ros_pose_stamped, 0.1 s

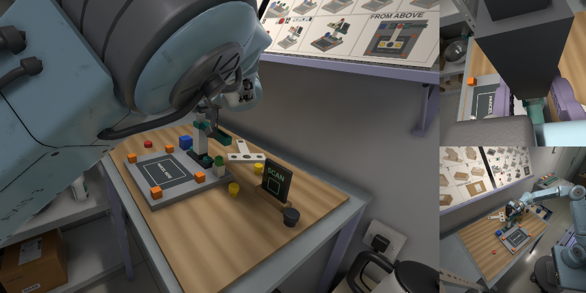R 620 -156 233, 61 71 -34, 76 -65 0, 34. Camera 43 -358 392, 87 19 -44, 24 -97 5
pose: {position: {x: 0.6196, y: -0.1563, z: 0.2334}, orientation: {x: -0.744, y: -0.344, z: -0.520, w: 0.240}}
gripper: {position: 0.0336}

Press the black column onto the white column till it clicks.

pose: {position: {x: 0.6190, y: -0.1554, z: 0.2286}, orientation: {x: -0.744, y: -0.345, z: -0.520, w: 0.239}}
gripper: {position: 0.0004}
